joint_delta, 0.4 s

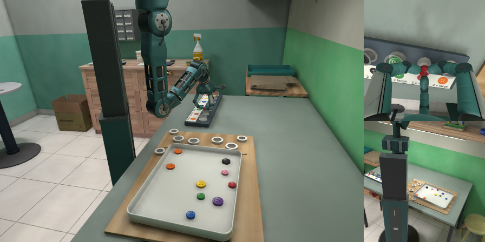R joints -25 -8 137 11 -89 167, 326 136 57, 0 0 -100, -75 -66 0, 19, tips 0 -17 136, 16 9 136, -16 9 136. Torso joints 749. Base. Camera -19 -975 509, 17 90 -41, 98 -21 -4

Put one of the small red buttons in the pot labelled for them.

R499491484500526496485t500504498i491494493m509494493 B500500500
